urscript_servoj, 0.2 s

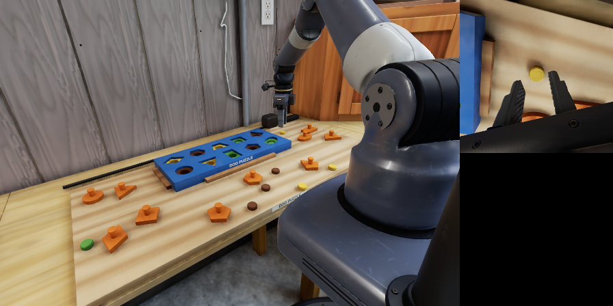R joints 27 62 55 0 62 -57, 589 -266 66, 0 0 -100, 51 -86 0, 33. Torso joints 474. Base. Camera -75 392 372, 78 -47 -42, -54 -84 -6
servoj([0.4659, 1.0892, 0.9685, 0.0006, 1.0871, -0.9995])
rq_move(178)
set_torso([0.474])
set_base([0.000, 0.000, 0.0000])

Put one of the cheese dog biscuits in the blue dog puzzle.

servoj([0.4652, 1.0965, 0.9724, -0.0001, 1.0742, -0.9990])
set_base([0.000, 0.000, 0.0003])
